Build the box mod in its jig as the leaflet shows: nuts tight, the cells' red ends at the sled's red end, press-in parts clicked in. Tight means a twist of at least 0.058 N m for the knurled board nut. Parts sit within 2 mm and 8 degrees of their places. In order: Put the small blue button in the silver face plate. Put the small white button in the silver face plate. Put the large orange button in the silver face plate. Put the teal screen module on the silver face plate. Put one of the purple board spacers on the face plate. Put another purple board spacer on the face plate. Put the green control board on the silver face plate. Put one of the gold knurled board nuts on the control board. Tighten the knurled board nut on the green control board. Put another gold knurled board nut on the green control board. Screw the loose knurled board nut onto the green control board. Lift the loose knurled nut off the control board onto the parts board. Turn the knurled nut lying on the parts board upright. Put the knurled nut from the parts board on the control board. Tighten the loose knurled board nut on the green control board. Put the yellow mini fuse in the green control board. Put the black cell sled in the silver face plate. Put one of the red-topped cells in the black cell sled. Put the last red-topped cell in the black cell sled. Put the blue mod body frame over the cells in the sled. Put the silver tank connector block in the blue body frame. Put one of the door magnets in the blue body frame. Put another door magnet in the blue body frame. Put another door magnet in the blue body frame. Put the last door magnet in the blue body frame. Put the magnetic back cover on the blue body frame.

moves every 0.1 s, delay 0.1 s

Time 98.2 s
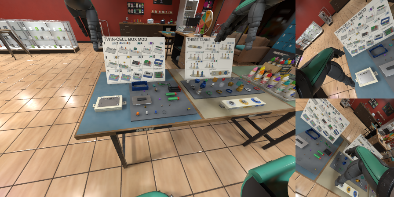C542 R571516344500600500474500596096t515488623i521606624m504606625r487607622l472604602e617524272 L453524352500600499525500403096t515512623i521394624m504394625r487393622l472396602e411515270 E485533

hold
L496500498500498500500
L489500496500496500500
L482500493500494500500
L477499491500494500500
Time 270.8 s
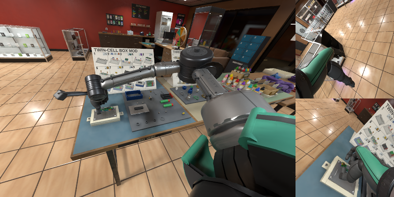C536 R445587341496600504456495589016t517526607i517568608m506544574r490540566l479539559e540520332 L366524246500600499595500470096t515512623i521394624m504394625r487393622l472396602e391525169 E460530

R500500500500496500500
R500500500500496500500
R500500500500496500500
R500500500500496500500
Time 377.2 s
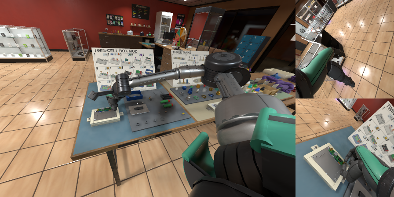C536 R460589347496600503438495578003t519534605i518559607m507545572r491541565l479540559e561521330 L365524246500600499595500470096t515512623i521394624m504394625r487393622l472396602e391525169 E460530

Rt491501500i508497500
Rt494502500i505496500
Rt499504500i501495499
Rt503506499i497493498
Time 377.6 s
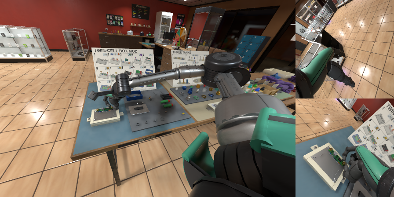C536 R460589348496600504438494578001t509535605i528557608m507545572r491541565l479540559e561521330 L366524246500600499595500470096t515512623i521394624m504394625r487393622l472396602e391525169 E460530

Rt504507499i495492498
Rt504504499i496495498
hold
Rt504502498
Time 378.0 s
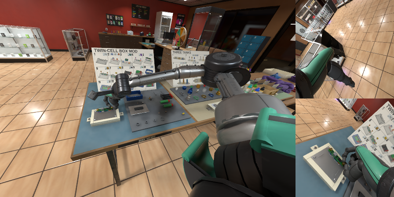C536 R460588347496600504438494578000t511539606i525554608m507545572r491541565l479540559e561521330 L365524246500600499595500470096t515512623i521394624m504394625r487393622l472396602e391525169 E460530

Rt505502498i497496497
Rt506502498
Rt506503498i496497497
Rt506504498i497496498
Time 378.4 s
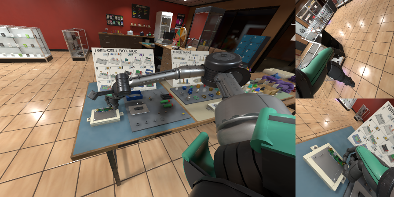C536 R460588347496600504438494578000t513537606i522555608m507545572r491541565l479540559e561521330 L366524246500600499595500470096t515512623i521394624m504394625r487393622l472396602e391525169 E460530

hold
Rt504504498i500496498
Rt503499500i500501500
Rt503497499i500504500
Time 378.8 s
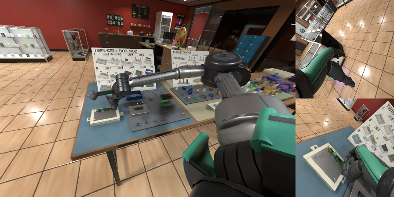C536 R460588347496600504438494578000t516536606i519555608m507545572r491541565l479540559e561521330 L366524246500600499595500470096t515512623i521394624m504394625r487393622l472396602e391525169 E460530

Rt502497500i500505500
Rt497498500i502503500
Rt493500500i506500500
Rt490501500i508497500
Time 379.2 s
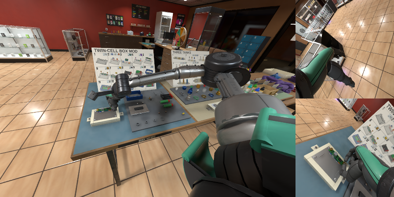C536 R460589347496600503438495578004t517534606i520560608m507545572r491541565l479540559e561521330 L365524246500600499595500470096t515512623i521394624m504394625r487393622l472396602e391525169 E460530

Rt492502500i507496500
Rt496503500i502496499
Rt502505499i498494498
Rt505506499i495492498
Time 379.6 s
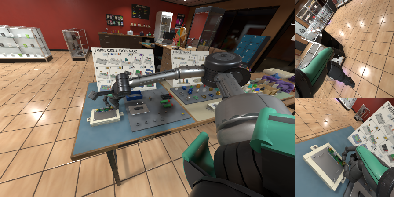C536 R460589347496600503438495578000t508536605i527556608m507545572r491541565l479540559e561521330 L366524246500600499595500470096t515512623i521394624m504394625r487393622l472396602e391525169 E460530

Rt505504499i496494498
hold
Rt504503499
Rt505503498i497497497
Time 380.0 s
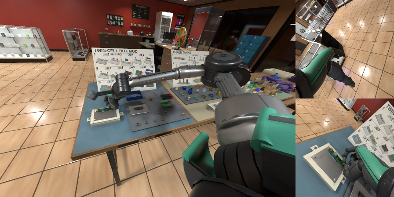C536 R460588347496600504438494578000t511538606i525554608m507545572r491541565l479540559e561521330 L366524246500600499595500470096t515512623i521394624m504394625r487393622l472396602e391525169 E460530

Rt506503498
Ri496497498
Rt506503498
Rt506503498
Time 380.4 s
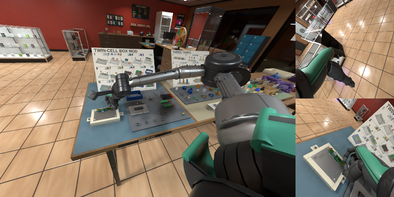C536 R460588347496600503438495578000t513537606i522556608m507545572r491541565l479540559e561521330 L366524246500600499595500470096t515512623i521394624m504394625r487393622l472396602e391525169 E460530

hold
Rt503499500i499500500
Rt503498499i499503499
Rt502497499i499505499
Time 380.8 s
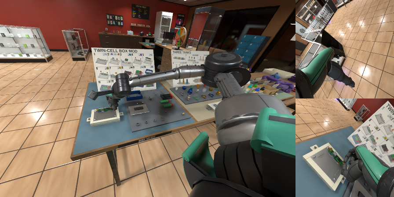C536 R460588347495600503438494578000t517536606i519556608m507545572r491541565l479540559e561521330 L365524246500600499595500470096t515512623i521394624m504394625r487393622l472396602e391525169 E460530

Rt499497500i501503500
Rt495499500i504501500
Rt491501500i507498500
Rt491502500i508497500
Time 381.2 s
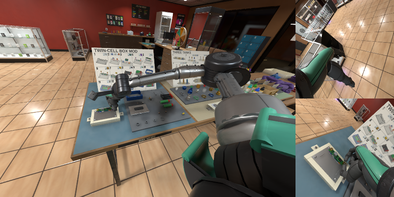C536 R460589347496600503438495578004t517533605i520560608m507545572r491541565l479540559e561521330 L366524246500600499595500470096t515512623i521394624m504394625r487393622l472396602e391525169 E460530

Rt494502500i504496500
Rt500504500i500495500
Rt504506499i496493498
Rt505507499i496493498
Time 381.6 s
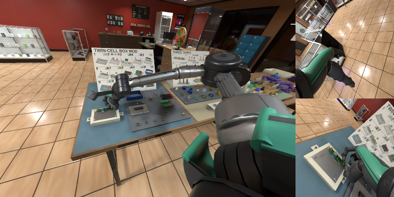C536 R460588347496600503438494578000t509537605i526555607m507545572r491541565l479540559e561521330 L365524246500600499595500470096t515512623i521394624m504394625r487393622l472396602e391525169 E460530

Rt504504499i497496498
hold
Rt505503498
Rt506503498i497496498
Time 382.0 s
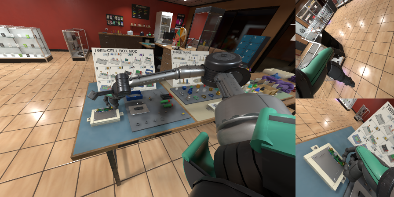C536 R460588347496600504438494578000t511538606i524554608m507545572r491541565l479540559e561521330 L365524246500600499595500470096t515512623i521394624m504394625r487393622l472396602e391525169 E460530

Rt506503498i496497498
Rt506504498
Rt505504497i497496497
Rt505504497
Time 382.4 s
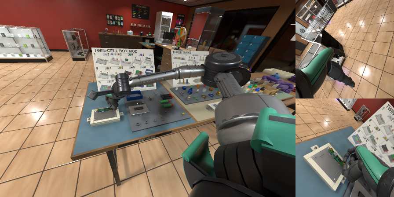C536 R460588347496600504438494578000t515536606i520555608m507545572r491541565l479540559e561521330 L366524246500600499595500470096t515512623i521394624m504394625r487393622l472396602e391525169 E460530

hold
Rt502499500i500502500
Rt501498500i499505500
Rt500497500i500505500
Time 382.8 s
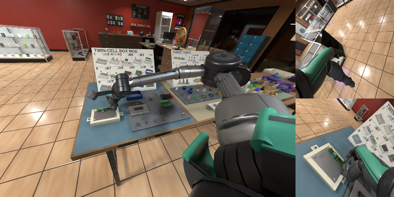C536 R460588347496600503438495578000t518536605i519556608m507545572r491541565l479540559e561521330 L366524246500600499595500470096t515512623i521394624m504394625r487393622l472396602e391525169 E460530

Rt497498500i503503500
Rt493500500i507499500
Rt491501500i508497500
Rt493502500i506496500
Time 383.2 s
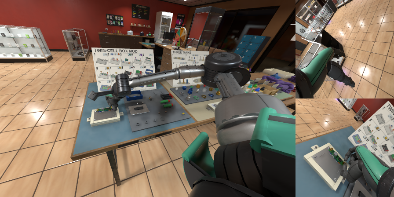C536 R460589347496600503438495578004t515534605i522560608m507545572r491541565l479540559e561521330 L366524246500600499595500470096t515512623i521394624m504394625r487393622l472396602e391525169 E460530

Rt497503500i501495500
Rt502505499i497493498
Rt504507499i495492498
Rt505505499
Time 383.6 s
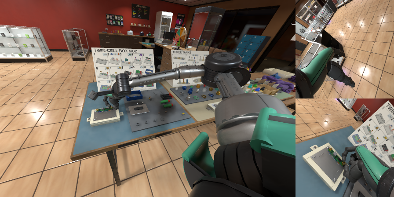C536 R460589347496600503438495578000t509537605i526555608m507545572r491541565l479540559e561521330 L365524246500600499595500470096t515512623i521394624m504394625r487393622l472396602e391525169 E460530

Rt504503499i498496498
Rt505502499i498496498
Ri497496497
Rt505502498i496497497
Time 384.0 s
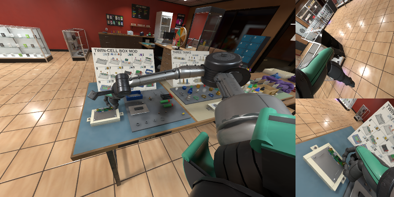C536 R460588347496600504438494578000t511539606i524554608m507545572r491541565l479540559e561521330 L366524246500600499595500470096t515512623i521394624m504394625r487393622l472396602e391525169 E460530

Rt506502498
Rt506503498i497496497
Rt506504498
Rt505504498
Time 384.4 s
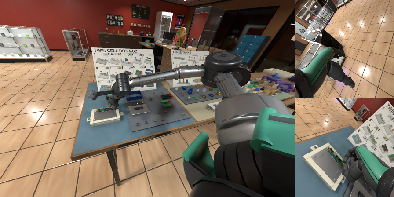C536 R460588347496600503438494578000t515537606i520555608m507545572r491541565l479540559e561521330 L366524246500600499595500470096t515512623i521394624m504394625r487393622l472396602e391525169 E460530

Rt503499500i500501500
Rt502498500i499504500
Rt501497500i499505500
Rt498497500i501503500
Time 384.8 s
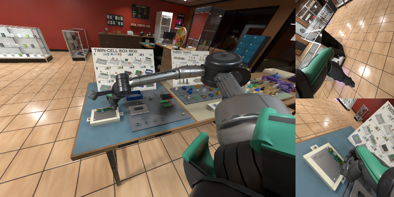C536 R460588347495600503438495578001t519535606i518558608m507545572r491541565l479540559e561521330 L365524246500600499595500470096t515512623i521394624m504394625r487393622l472396602e391525169 E460530

Rt494499500i505500500
Rt491501500i508498500
Rt492502500i508497500
Rt496503499i504496499
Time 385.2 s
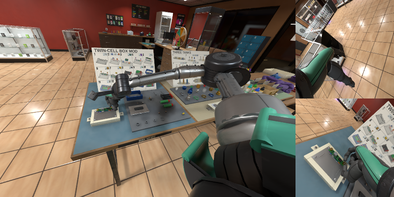C536 R460589347496600503438495578003t513534606i523559608m507545572r491541565l479540559e561521330 L366524246500600499595500470096t515512623i521394624m504394625r487393622l472396602e391525169 E460530

Rt501505499i499494498
Rt504506499i496492498
Rt505505499i496493498
Ri497496499
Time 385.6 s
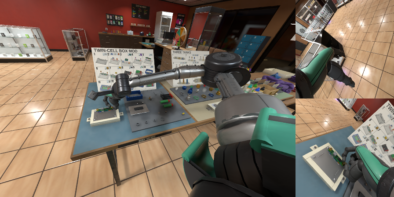C536 R460589347496600503438495578000t511539605i526553607m507545572r491541565l479540559e561521330 L365524246500600499595500470096t515512623i521394624m504394625r487393622l472396602e391525169 E460530

hold
Rt505502499i497497498
Ri497497497
Rt506502498i496497497
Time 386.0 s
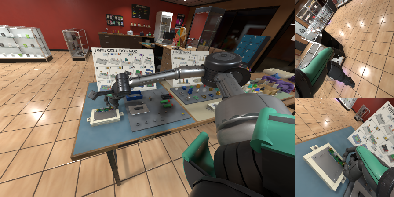C536 R460588347496600504438494578000t512538606i524554608m507545572r491541565l479540559e561521330 L365524246500600499595500470096t515512623i521394624m504394625r487393622l472396602e391525169 E460530

Rt507503498
Ri498496498
Rt505504498
Rt502499500i499500500
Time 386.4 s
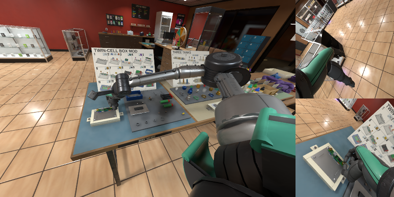C536 R460588347496600504438494578000t516537606i519556608m507545572r491541565l479540559e561521330 L366524246500600499595500470096t515512623i521394624m504394625r487393622l472396602e391525169 E460530

Rt502498499i499502500
Rt502497499i499505500
Rt500497500i500504500
Rt496499500i504502500
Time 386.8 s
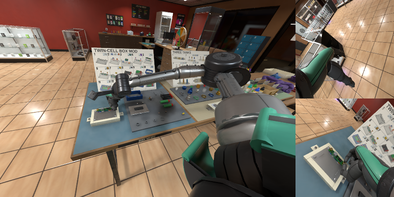C536 R460588347496600503438495578001t518535605i518558608m507545572r491541565l479540559e561521330 L365524246500600499595500470096t515512623i521394624m504394625r487393622l472396602e391525169 E460530

Rt492500501i507499500
Rt491502500i508497500
Rt494502500i505496499
Rt499504499i501495499
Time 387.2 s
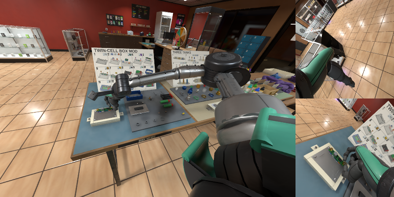C536 R460589347496600503438495578003t511534606i525559608m507545572r491541565l479540559e561521330 L366524246500600499595500470096t515512623i521394624m504394625r487393622l472396602e391525169 E460530

Rt503506499i497493498
Rt505507499i496492498
Rt504504500
Rt504502499i497496498
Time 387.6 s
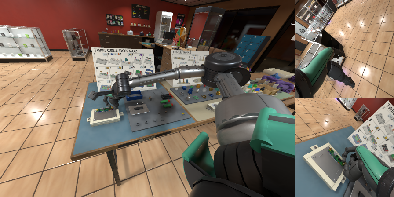C536 R460588347496600504438494578000t511539605i526553608m507545572r491541565l479540559e561521330 L365524246500600499595500470096t515512623i521394624m504394625r487393622l472396602e391525169 E460530

hold
Rt505502498i496497497
Rt506502498
Ri496497498
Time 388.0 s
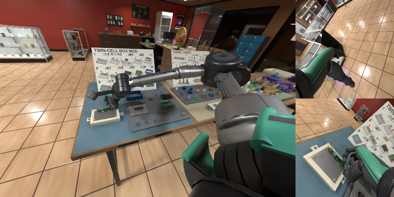C536 R460588347496600503438494578000t511538606i524554608m507545572r491541565l479540559e561521330 L365524246500600499595500470096t515512623i521394624m504394625r487393622l472396602e391525169 E460530

Rt506503498
Rt506504498
hold
Rt503499500i500501500
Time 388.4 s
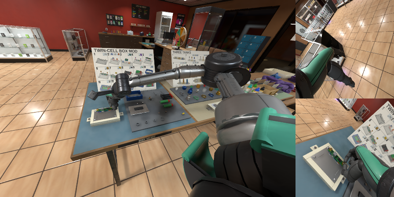C536 R460588347496600504438494578000t516536606i519555608m507545572r491541565l479540559e561521330 L366524246500600499595500470096t515512623i521394624m504394625r487393622l472396602e391525169 E460530

Rt502498500i499504500
Rt501497500i499505500
Rt498498500i502503500
Rt494499500i506500500
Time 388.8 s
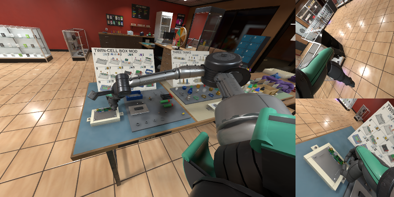C536 R460589347496600503438495578002t519535606i518559608m507545572r491541565l479540559e561521330 L365524246500600499595500470096t515512623i521394624m504394625r487393622l472396602e391525169 E460530

Rt491501500i508497500
Rt492502500i507497500
Rt496503500i502496499
Rt501505499i498494498
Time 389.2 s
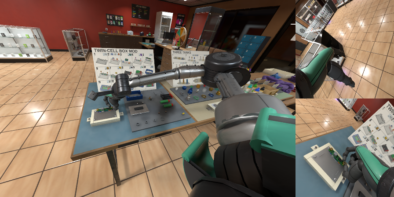C536 R460589347496600504438494578002t510535606i526558608m507545572r491541565l479540559e561521330 L366524246500600499595500470096t515512623i521394624m504394625r487393622l472396602e391525169 E460530

Rt505506499i496492498
Ri496494498
Rt504503499
hold
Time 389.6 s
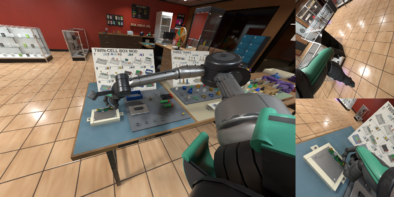C536 R460588347496600504438494578000t511538606i524554608m507545572r491541565l479540559e561521330 L366524246500600499595500470096t515512623i521394624m504394625r487393622l472396602e391525169 E460530

Rt505503498i497497498
Rt506503498
Rt506503498i497497498
Rt507503498
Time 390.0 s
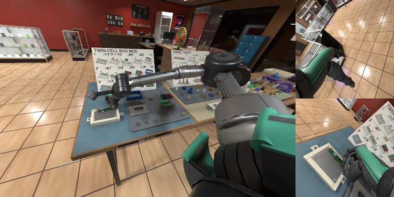C536 R460588347496600503438495578000t513537606i522555608m507545572r491541565l479540559e561521330 L366524246500600499595500470096t515512623i521394624m504394625r487393622l472396602e391525169 E460530

Ri498496497
Rt505504497
Rt502499499i499500499
Rt502498499i500503500
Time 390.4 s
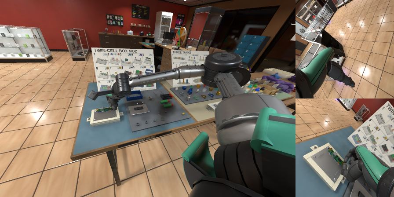C536 R460588347496600503438495578000t517536606i519556608m507545572r491541565l479540559e561521330 L365524246500600499595500470096t515512623i521394624m504394625r487393622l472396602e391525169 E460530

Rt501497500i499505500
Rt499498500i501504500
Rt495499500i504501500
Rt492501500i508498500
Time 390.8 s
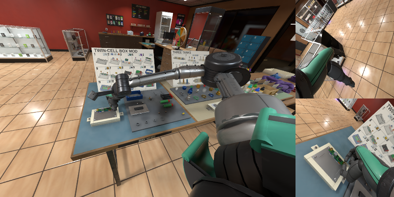C536 R460589347496600503438495578004t518534605i519560608m507545572r491541565l479540559e561521330 L365524246500600499595500470096t515512623i521394624m504394625r487393622l472396602e391525169 E460530

Rt491501500i508496500
Rt495502500i505496499
Rt500504500i500495499
Rt504506499i496493498
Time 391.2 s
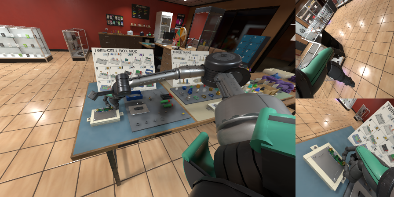C536 R460589348496600504438494578000t509535605i528557608m507545572r491541565l479540559e561521330 L366524246500600499595500470096t515512623i521394624m504394625r487393622l472396602e391525169 E460530

Rt505506499i495492498
Ri497496499
Rt504503499i497496498
Rt505503498
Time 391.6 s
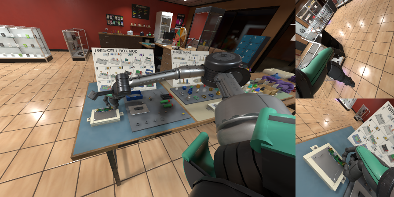C536 R460588347496600504438494578000t511538606i525554608m507545572r491541565l479540559e561521330 L366524246500600499595500470096t515512623i521394624m504394625r487393622l472396602e391525169 E460530

Ri496496498
Rt506503498
Ri497496497
Rt506504497i498496497
